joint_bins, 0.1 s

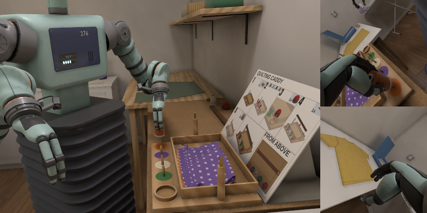R joints 2 22 8 140 42 -109 57, 400 -334 195, 25 -8 -97, 93 -26 26, 45, tips 13 10 105, 18 68 105, 3 68 105. L joints 3 37 -24 138 69 -94 22, 294 136 104, 0 0 -100, -57 82 0, 28, tips 13 -18 104, 18 -58 105, 4 -59 105. Torso joints 310. Base. Camera 793 -541 424, -56 78 -29, 82 57 -7

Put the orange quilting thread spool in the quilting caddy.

128 128 128 128 128 128 128 143 128 128 128 128 128 128 128 128 128 126 127 128 127 124 131 124 42 128 128 128 128 128 128 128 128 128 128 128 128 128
